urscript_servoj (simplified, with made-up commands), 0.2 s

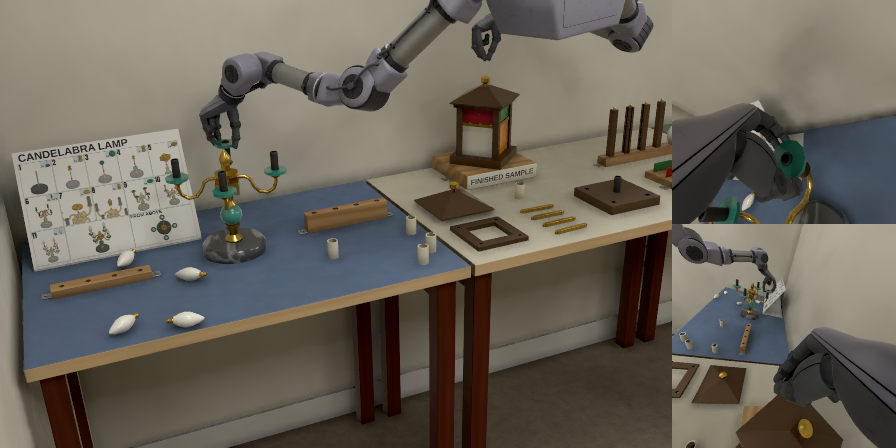R joints 4 47 129 83 -83 -6, 395 -256 376, -21 25 -94, 66 75 5, 0, tips 15 41 124, 21 52 125, 5 49 125, -12 41 60, -27 39 55. L joints 34 23 64 19 -63 0, 641 479 253, 0 -1 -100, -99 -17 0, 51, tips 15 -14 124, 23 -80 125, 5 -79 125, -12 -43 55, -28 -40 51. Torso joints 710. Base. Camera -996 1482 831, 71 -58 -40, -65 -75 -5
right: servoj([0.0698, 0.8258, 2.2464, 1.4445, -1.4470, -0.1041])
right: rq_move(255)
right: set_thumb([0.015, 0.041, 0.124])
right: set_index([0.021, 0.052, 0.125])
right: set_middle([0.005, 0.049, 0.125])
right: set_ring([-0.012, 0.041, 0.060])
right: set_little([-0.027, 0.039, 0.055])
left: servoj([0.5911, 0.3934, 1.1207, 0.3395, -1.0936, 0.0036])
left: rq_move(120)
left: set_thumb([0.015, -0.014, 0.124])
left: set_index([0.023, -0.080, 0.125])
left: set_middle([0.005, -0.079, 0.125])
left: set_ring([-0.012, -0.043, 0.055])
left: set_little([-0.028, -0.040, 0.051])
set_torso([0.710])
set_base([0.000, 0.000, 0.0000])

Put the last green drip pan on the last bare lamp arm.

right: servoj([0.0709, 0.8246, 2.2459, 1.4439, -1.4483, -0.1041])
right: set_thumb([0.016, 0.045, 0.123])
right: set_index([0.021, 0.049, 0.124])
right: set_middle([0.005, 0.049, 0.124])
right: set_ring([-0.011, 0.041, 0.060])
left: servoj([0.6033, 0.3728, 1.0139, 0.3316, -1.0134, -0.0262])
left: rq_move(160)
left: set_thumb([0.016, -0.024, 0.123])
left: set_index([0.024, -0.075, 0.125])
left: set_middle([0.005, -0.073, 0.124])
set_base([0.000, 0.000, -0.0001])
